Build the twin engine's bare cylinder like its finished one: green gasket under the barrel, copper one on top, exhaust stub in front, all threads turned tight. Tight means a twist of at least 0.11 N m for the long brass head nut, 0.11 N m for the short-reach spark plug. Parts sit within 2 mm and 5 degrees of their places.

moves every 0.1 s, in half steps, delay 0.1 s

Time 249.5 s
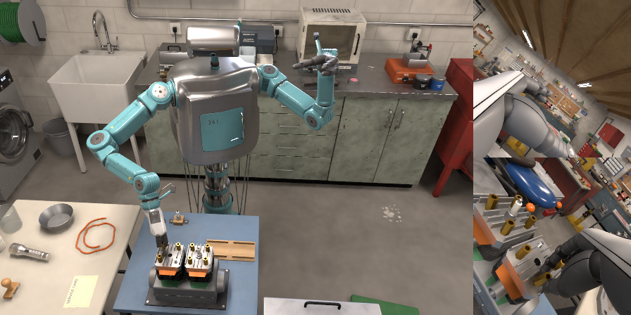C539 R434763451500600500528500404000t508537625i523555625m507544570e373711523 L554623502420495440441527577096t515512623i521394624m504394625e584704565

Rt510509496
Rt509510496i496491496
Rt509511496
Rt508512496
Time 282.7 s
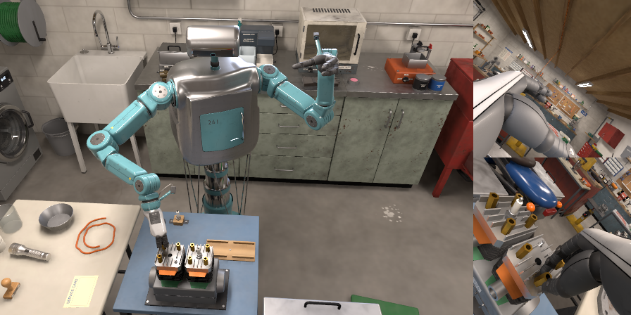C539 R434764451500600500528500404000t508537625i523556625m507544570e373712523 L554623502420495440441527577096t515512623i521394624m504394625e584704565

hold
Rt508509498
hold
Rt504508498
Rt499502499i502499499
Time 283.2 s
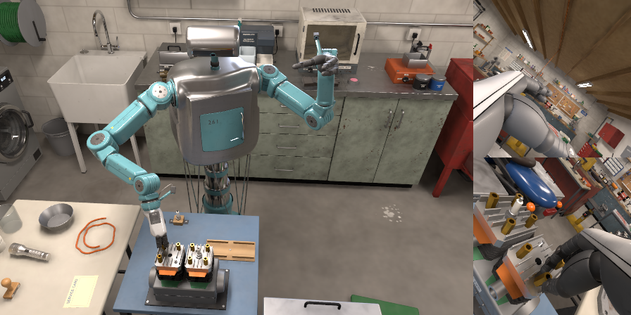C539 R434764451500600500528500404000t509537625i523556626m507544570e373712523 L554623502420495440441527577096t515512623i521394624m504394625e584704565

Rt496498499i504503499
Rt497497499i502504499
Rt502496499i498505500
Rt507495500i494505501
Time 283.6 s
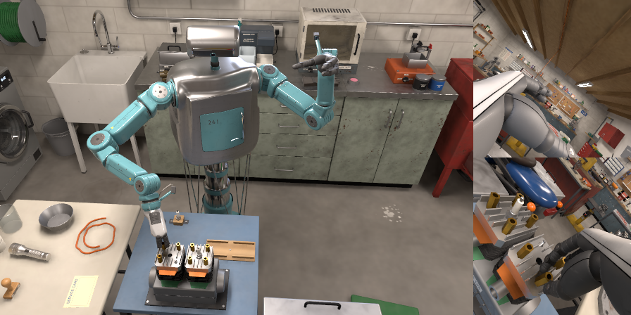C539 R435764451500600500528500404002t505534624i526559624m507544570e373712523 L554623502420495440441527577096t515512623i521394624m504394625e584704565

Rt509496500i491503500
Rt499500500i501500500
Rt500500501i498500500m500500502
Rt503499501i496501501m499499505
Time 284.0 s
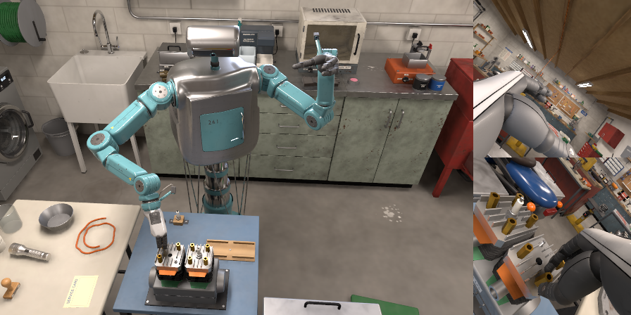C539 R435764451500600500528500404007t511531624i521562625m507544570e373712523 L554623502420495440441527577096t515512623i521394624m504394625e584704565

hold
Rt503506500i497499500m500500502
Ri500494500
Rt500506500
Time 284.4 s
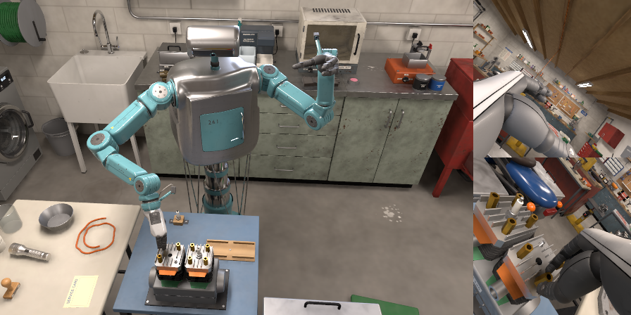C539 R435764451500600500528500404006t515533625i515563626m506543574e373712523 L554623502420495440441527577096t515512623i521394624m504394625e584704565

Rt500500499i501494500
Rt501507498i501494498
Rt502514496i502488496m500500497
Rt501514496
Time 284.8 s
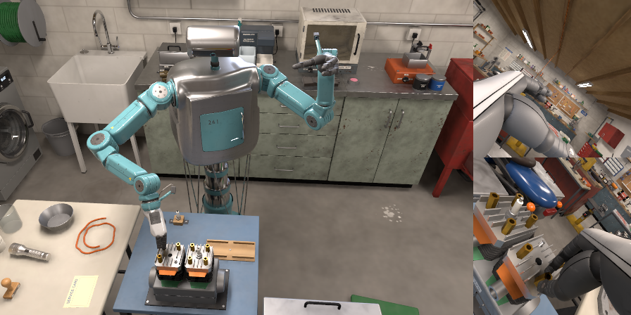C539 R434764450500600500528500404003t515533625i516559626m506544574e373712523 L554623502420495440441527577096t515512623i521394624m504394625e584704565

Rt501509497i501494497m500500497
Rm500500497
Rm500500497
Rt501508498i501493498m500500497
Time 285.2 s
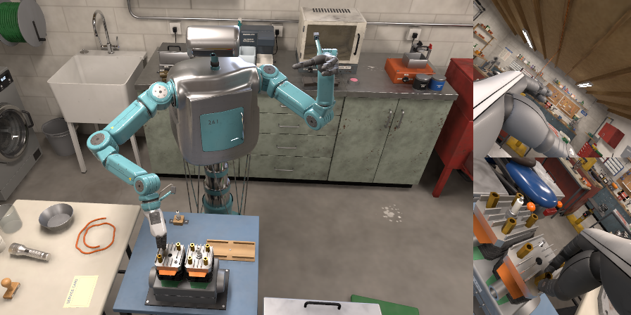C539 R434765451500600500528500404003t515535624i516560625m507544569e373712523 L554623502420495440441527577096t515512623i521394624m504394625e584704565

hold
Rm500500497
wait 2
Rm500501498
hold
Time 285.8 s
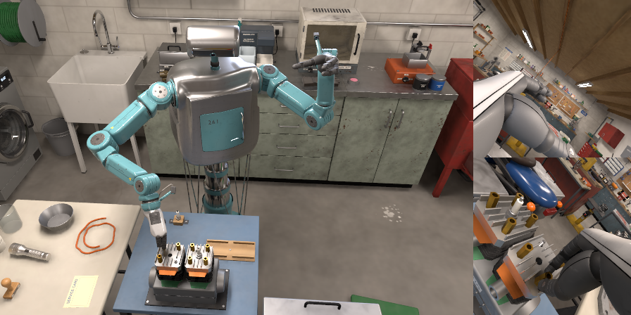C539 R434764451500600500528500404003t515534625i516560625m507545564e373712523 L554623502420495440441527577096t515512623i521394624m504394625e584704565

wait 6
Rt501510497i501491497m500500501
Rt500497500i500503500m500500502
Rt499495500i501505500m500500503
Rt495497500i505503500m500500503
Rt491501500i509499500
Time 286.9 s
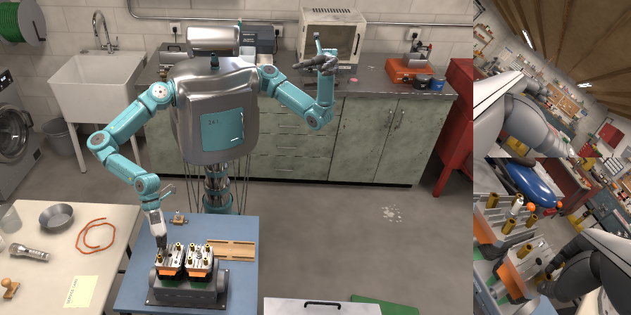C539 R435764451501600500528500404009t513531625i518563625m507545567e373712523 L554623502420495440441527577096t515512623i521394624m504394625e584704565

Rt489505500i511495500m500500502
Rt492507500i507494500
Rt500509500i501492499m500500502
Rt509513499i495488497
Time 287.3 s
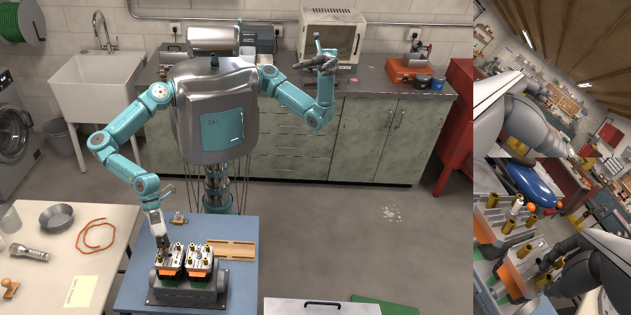C539 R435764451500600500528500404000t503537625i528557625m507545569e373712523 L554623502420495440441527577096t515512623i521394624m504394625e584704565

Rt513515497i493485495
Rt514509498i495491496
Ri496491496
Rt513510497
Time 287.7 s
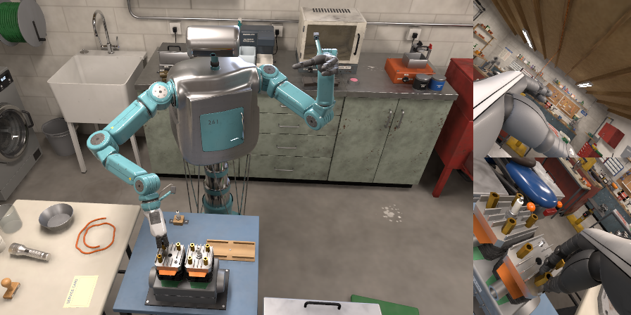C539 R434764451500600500528500404000t507538625i524554625m507545570e373712523 L554623502420495440441527577096t515512623i521394624m504394625e584704565

Rt513512496i496490495m500500501
Rt513513495i496489494
Rt512514494i496488494
hold
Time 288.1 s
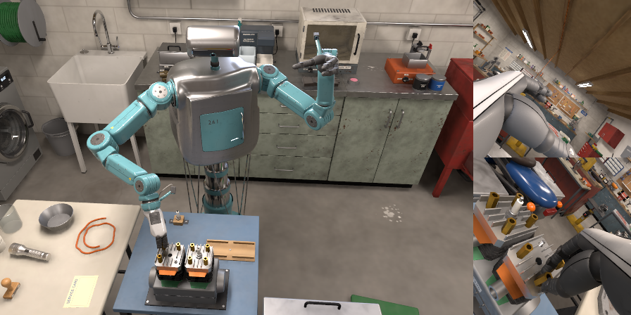C539 R434764451500600500528500404000t510536625i520557625m507545571e373712523 L554623502420495440441527577096t515512623i521394624m504394625e584704565

Rt510517494i498486495
hold
Rt504499500i498502500
Rt502496500i499505500
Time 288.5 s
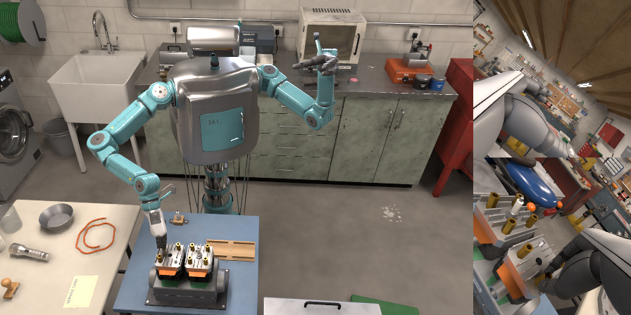C539 R435764451501600500528500404003t515534625i516559625m507545571e373712523 L554623502420495440441527577096t515512623i521394624m504394625e584704565

Rt501495500i500506500
Rt497497500i503504500
Rt492500500i508500500
Rt488504500i511496500
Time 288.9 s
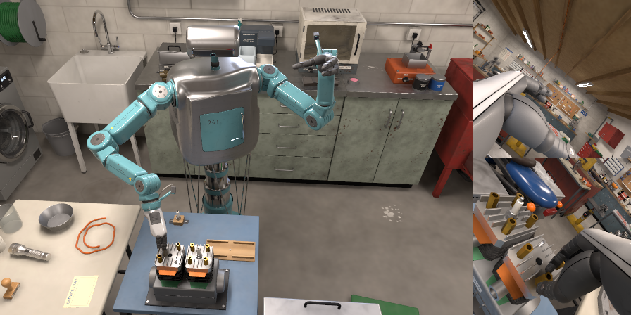C539 R435764451500600500528500404010t512530625i519564625m507545571e373712523 L554623502420495440441527577096t515512623i521394624m504394625e584704565

Rt489506500i510494500
Rt496508499i504493499
Rt505512499i497489498
Rt512515497i493485495
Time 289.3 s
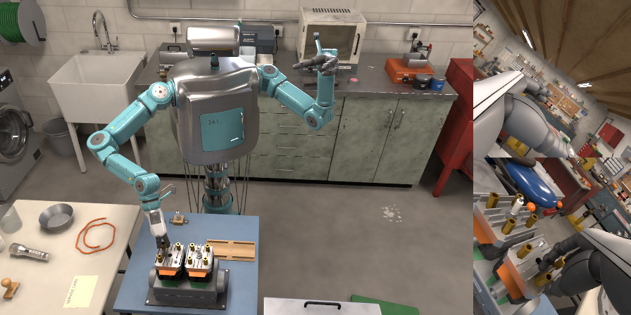C539 R434764451500600500528500404000t504539625i527555625m507545571e373712523 L554623502420495440441527577096t515512623i521394624m504394625e584704565

Rt514509499i494489497
Rt513508498
Rt513509498i496491496
Rt512511497
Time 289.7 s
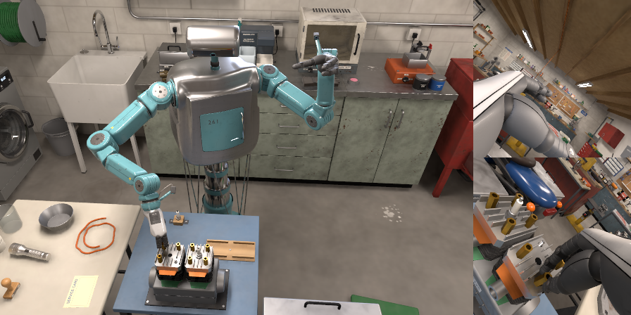C539 R434764450501600500528500404000t508537625i523555626m507545571e373712523 L554623502420495440441527577096t515512623i521394624m504394625e584704565

Rt512513495i497489494
Rt512514494i497488494
Rt511515494i496487494
Rt510516494i497486494
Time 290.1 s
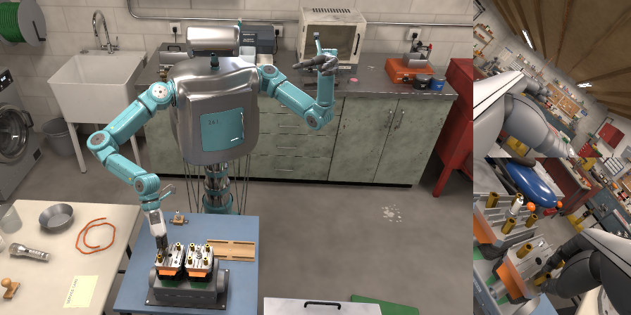C539 R434764450501600500528500404001t511535625i519557625m507545571e373712523 L554623502420495440441527577096t515512623i521394624m504394625e584704565

hold
Rt503498500i499503501
Rt501496500i499505501
Rt501495500i499507500
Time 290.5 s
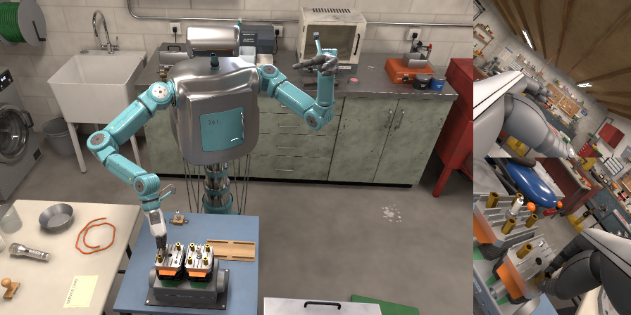C539 R435764451501600500528500404004t516533625i516560626m507545571e373712523 L554623502420495440441527577096t515512623i521394624m504394625e584704565

Rt499496500i501505500
Rt494498500i506502500
Rt489502500i510498500
Rt488506500i511494500
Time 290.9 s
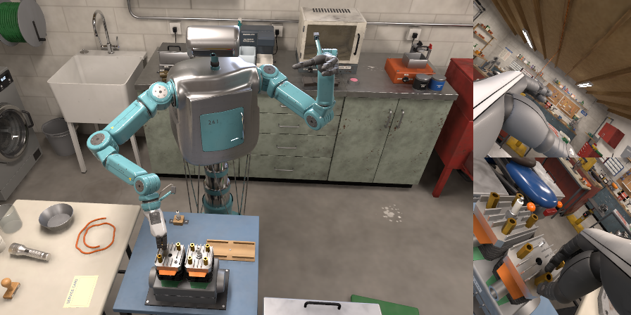C539 R435764451500600500528500404009t510530625i522563626m507545571e373712523 L554623502420495440441527577096t515512623i521394624m504394625e584704565

Rt493507500i507493500
Rt502510499i500491498
Rt509514498i494487496
Rt512515497i493485495
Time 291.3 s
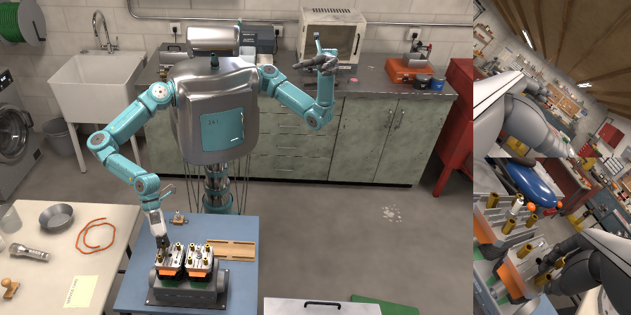C539 R434764451500600500528500404000t505539625i526553624m507545571e373712523 L554623502420495440441527577096t515512623i521394624m504394625e584704565

Rt513509499i495491497
Rt513509498
Rt513510497
Rt512513496i497489495
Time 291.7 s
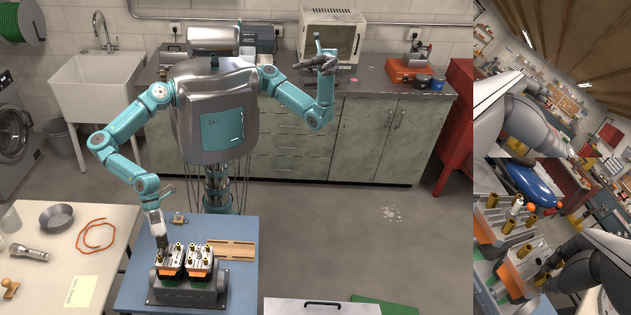C539 R434764450501600500528500404000t509537625i523555626m507545571e373712523 L554623502420495440441527577096t515512623i521394624m504394625e584704565

Rt512514495i497488494
Rt511515494i497487494
Rt510516494i497486494
Rt510517494
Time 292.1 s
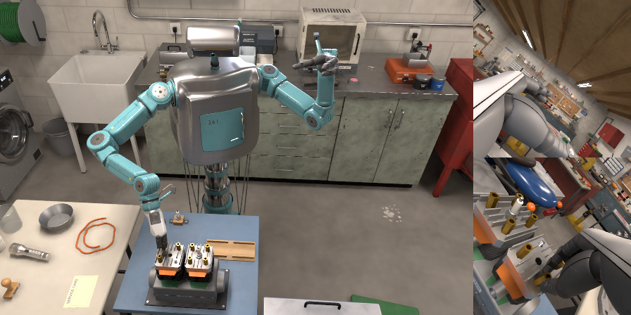C539 R435764450501600500528500404001t512535625i518557625m507545571e373712523 L554623502420495440441527577096t515512623i521394624m504394625e584704565

hold
Rt504499499i499503500
Rt503496499i499506500
Rt502495500i500506500
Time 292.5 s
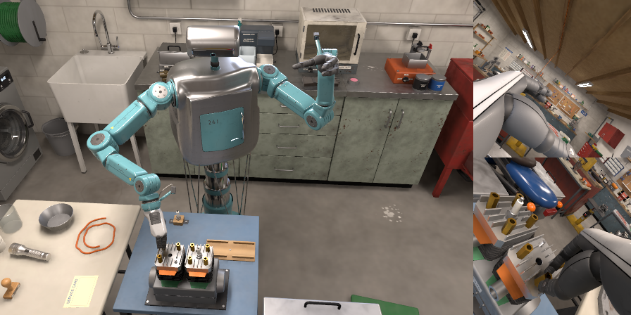C539 R435764451500600500528500404005t515533624i516560625m507545571e373712523 L554623502420495440441527577096t515512623i521394624m504394625e584704565

Rt497497500i504504500
Rt491501500i509500500
Rt488505500i511496500
Rt490506500i509494500
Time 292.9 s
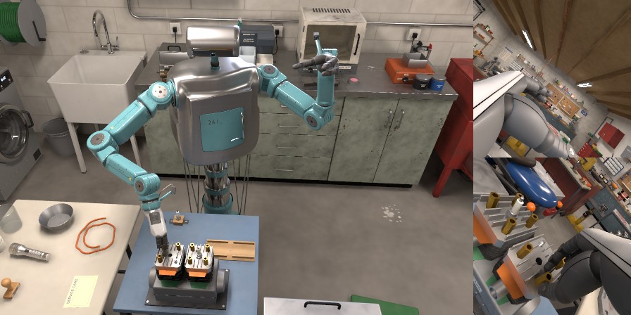C539 R434764451500600500528500404007t507532625i524562625m507545571e373712523 L554623502420495440441527577096t515512623i521394624m504394625e584704565

Rt498508500i503492499
Rt507512499i496488497
Rt512515497i493485495
Rt514509499i495490497
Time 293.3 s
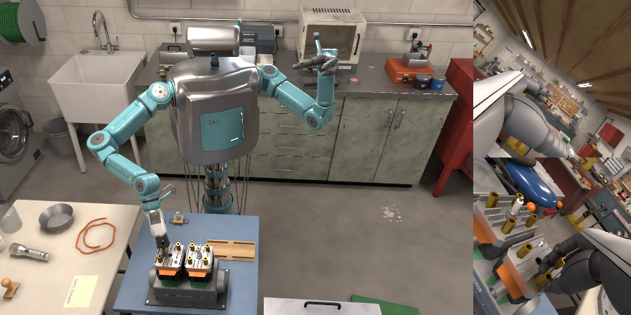C539 R434764451500600500528500404000t505540625i525553624m507545571e373712523 L554623502420495440441527577096t515512623i521394624m504394625e584704565

Rt513508498
Rt514509498i496491496
Rt513511497i495490495
Rt513512496
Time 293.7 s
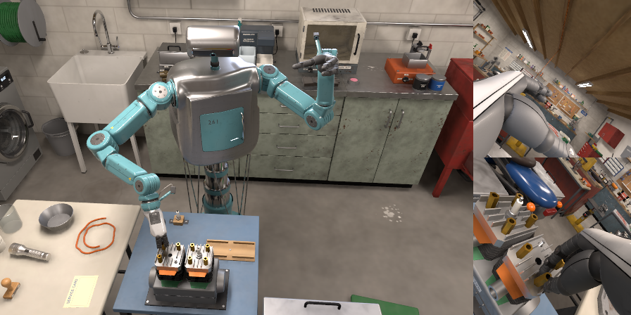C539 R435764451501600500528500404000t506538625i523555625m507545571e373712523 L554623502420495440441527577096t515512623i521394624m504394625e584704565

Rt514513495i496488494
Rt514514494
hold
Rt515516495i499487495
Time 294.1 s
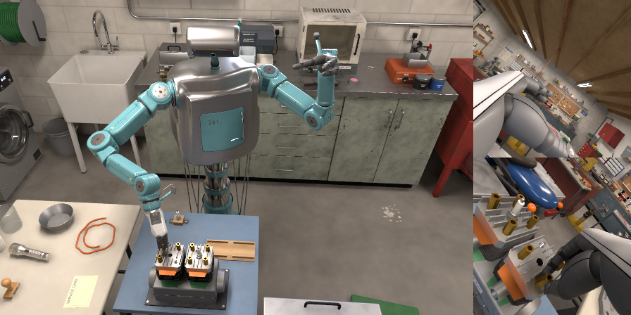C539 R435765450501600500529500404000t505536623i519555625m507545571e373712523 L555623502420495440441526577096t515512623i521394624m504394625e584704565

Rt511498501i497504501
Rt511495501i497507501
Rt510494501i498507500
Rt502497500i502504500
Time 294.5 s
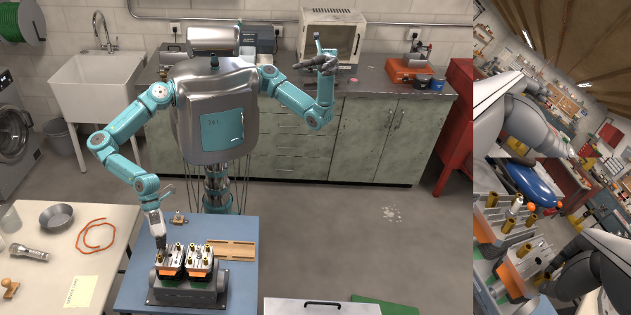C539 R434764451501600500528500404007t515531625i515562625m507545571e373712523 L554623502420495440441527577096t515512623i521394624m504394625e584704565

Rt494500500i507501500
Rt489503500i511497500
Rt488506500i510494500
Rt494507500i505493500
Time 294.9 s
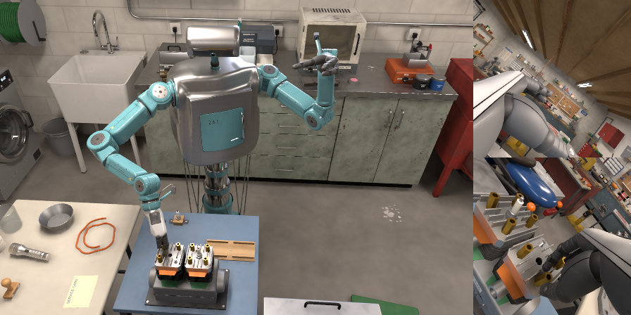C539 R434764451500600500528500404005t505533625i526561626m507545571e373712523 L554623502420495440441527577096t515512623i521394624m504394625e584704565

Rt503511499i498490498
Rt511514498i494486495
Rt513514497i494486494
Rt514509498i496491496
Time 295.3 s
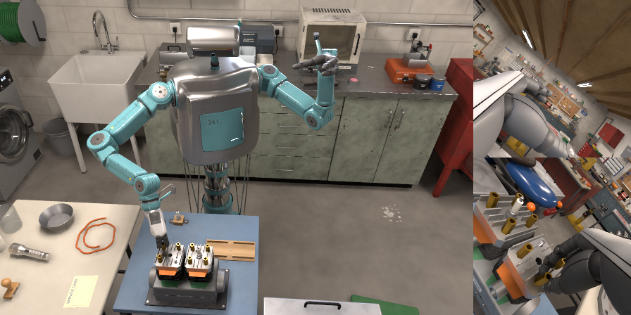C539 R434764451500600500528500404000t507539625i525554625m507545571e373712523 L554623502420495440441527577096t515512623i521394624m504394625e584704565

Ri496491496
Rt513510497i496490496
Rt513512496i496489495
Rt514513495
Ri496488494
Rt514514495
Rt514515495
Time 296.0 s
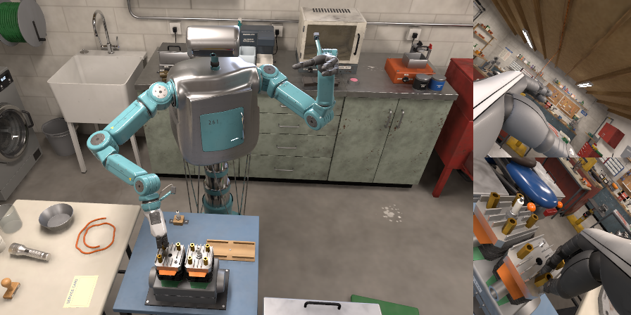C539 R435765450501600500528500404000t506537624i520556625m507545571e373712523 L554623502420495440441527577096t515512623i521394624m504394625e584704565

Ri500487495
Rt511510497i499491497
Rt511500500i498501500
Rt511493501i497508500
hold
